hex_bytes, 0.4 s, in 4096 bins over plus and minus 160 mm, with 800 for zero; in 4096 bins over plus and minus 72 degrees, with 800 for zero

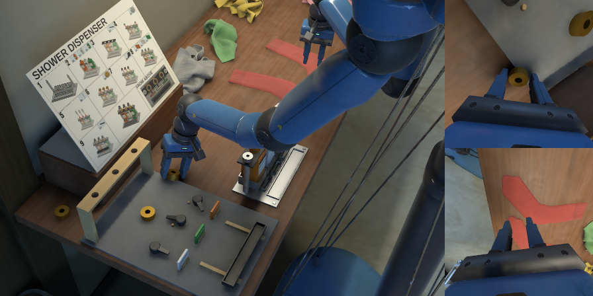R 286 921 1302, -1 100 2, -96 -1 28, 32. L -128 1087 985, -25 95 -15, -90 -29 -33, 47. Base. Camera 1910, 1 71 71, 100 -1 0

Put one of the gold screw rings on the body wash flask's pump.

800800800800800800A9F7FA8028038018057F3B54800800800
